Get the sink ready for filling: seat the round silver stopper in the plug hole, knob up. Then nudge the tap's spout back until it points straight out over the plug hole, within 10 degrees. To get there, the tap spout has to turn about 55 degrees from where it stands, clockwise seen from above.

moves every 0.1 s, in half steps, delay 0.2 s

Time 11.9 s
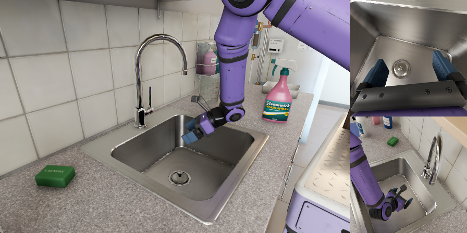C524 R514595432420559513516500599094e539479371

R524410554501492503500
R521406555501492503500
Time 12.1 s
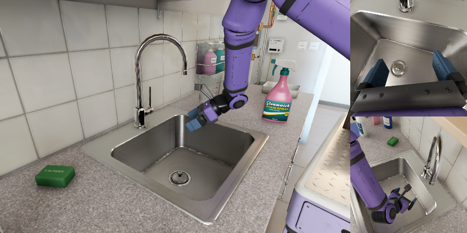C524 R517585438419558511513500599094e544472373

R516406553501492503500
R507406549499492502500
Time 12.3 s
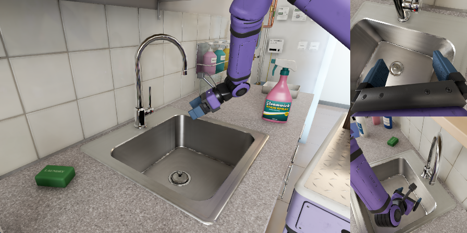C524 R519575444419557508510500599094e549467374

R495402546499492502500
R481406538500490504500
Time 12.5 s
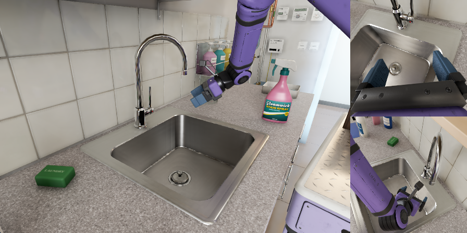C524 R520565449418557506507500600094e554462375

R469418521500490504500
R463432510501492503500
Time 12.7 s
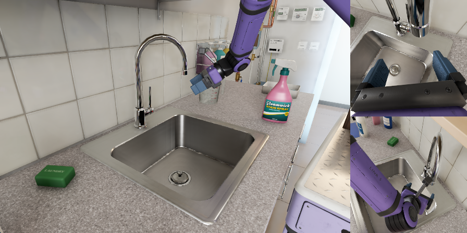C524 R520557453418557504505500600094e558458375

R464452502501494503500
R474470499501496503500
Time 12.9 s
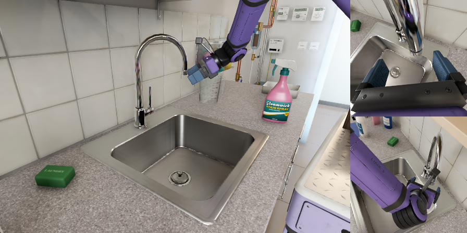C524 R515546456417555500500500600094e561455374

R488486497499498502500
hold
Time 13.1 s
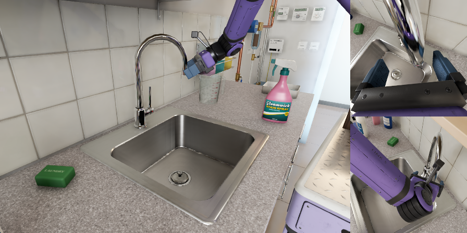C524 R511542456416555498498500600094e561454373

hold
hold
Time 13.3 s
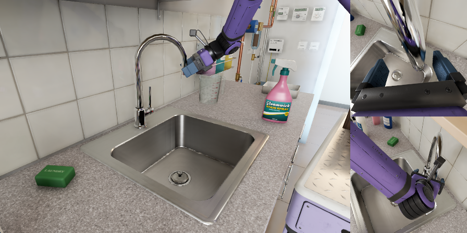C524 R510541456416555498497500600094e561454373

hold
hold
hold
R503498499
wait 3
R502498490
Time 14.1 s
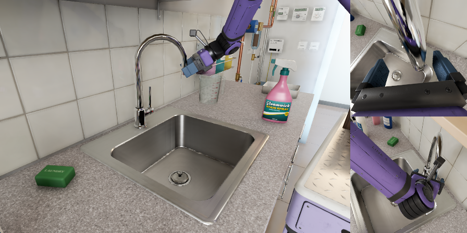C524 R510541456416554498497500600094e561454373

R502498481500502500500
R504498471500504500500
R507496466501506498500
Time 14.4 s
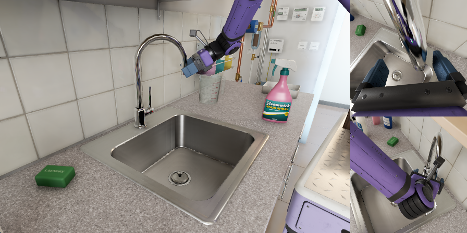C524 R510541455416554498497500600094e561454372

R509496456501506498500
R510496448500506500500
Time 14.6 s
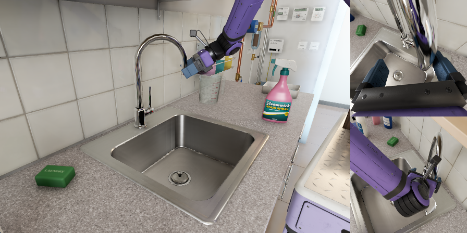C524 R510541452416555499499500600094e562452370

R507496440500508500500
R503496435499508497500
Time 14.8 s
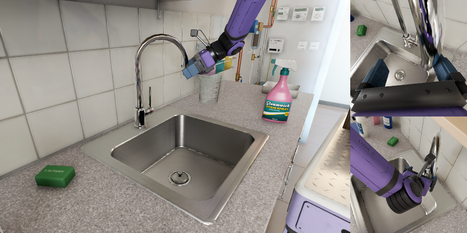C524 R511541448417555501502500600094e563449366

R499498434499508497500
R496496435500508500500
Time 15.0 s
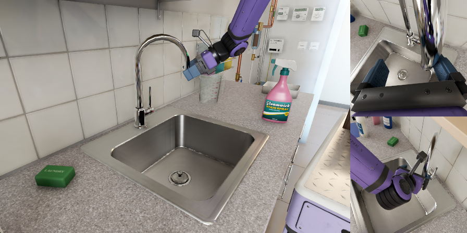C524 R511541443417555503504500600094e565446361

R491496437500508500500
R485496436499508497500
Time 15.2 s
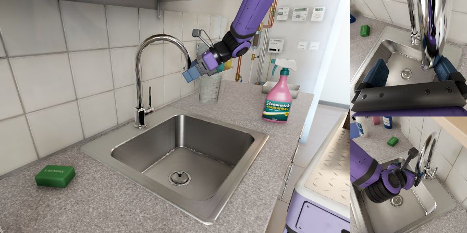C524 R511541434418556507508500600094e568443356

R480496436499508497500
R479498440500506500500
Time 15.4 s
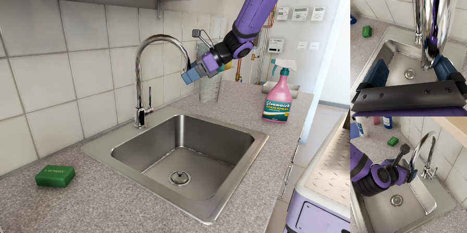C524 R510540429418556509510500599094e570440351

R477498448500506500500
R478496457501506498500
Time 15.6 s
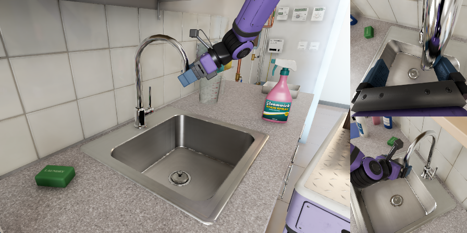C524 R507540420419557512515500599094e572438346

R482496468500504500500
R490498478500502500500
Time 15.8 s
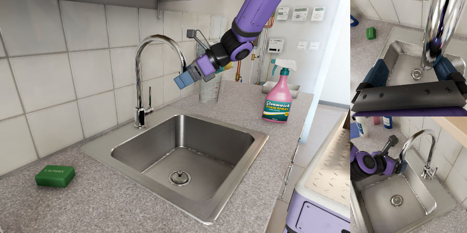C524 R505541415419557514517500599094e573437342

R496498489
hold
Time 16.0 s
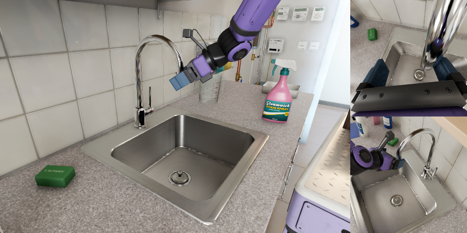C524 R502540411420558515518499598094e574436339

hold
hold
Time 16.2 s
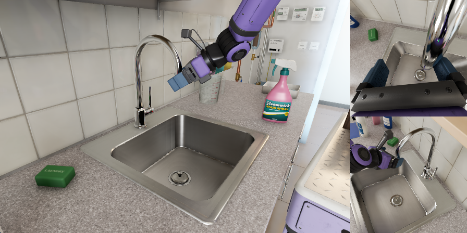C524 R501540410420558516519499598094e574436338

hold
hold
R504496502
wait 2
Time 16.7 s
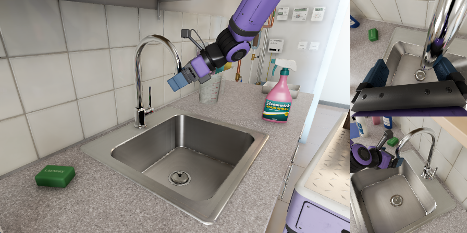C524 R501540409420558516519499598094e574436338

hold
R514498504
R525496507
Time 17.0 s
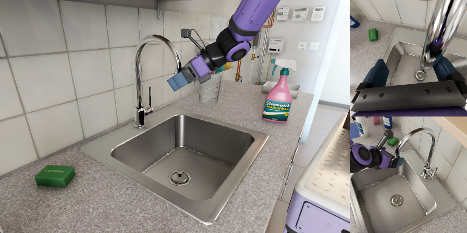C524 R501540410420558516519499598094e574436338

R542494508
R557494506
